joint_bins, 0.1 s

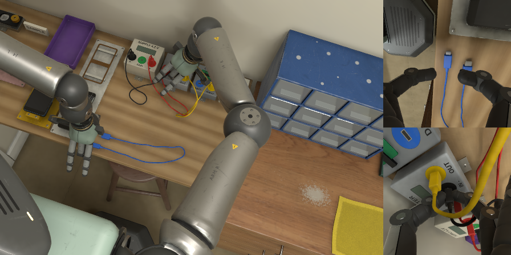R joints 86 18 -97 57 -66 9 -23, 683 -84 65, 10 27 -96, -90 43 3, 4, tips 0 -9 142, 23 88 141, 0 13 146, -23 78 145. L joints 97 23 -114 123 -69 -6 10, 376 85 50, -1 1 -100, 100 4 -1, 27, tips 0 23 129, 23 -102 129, 0 -21 131, -23 -103 129. Torso joints 743. Base. Camera 77 -232 1126, 38 4 -92, 31 -95 9

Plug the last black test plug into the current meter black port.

130 129 129 130 126 128 129 0 128 125 131 128 129 127 128 131 132 128 130 127 128 128 128 128 128 128 128 53 128 128 128 128 128 128 128 128 128 128 128 128 128 128 128 128
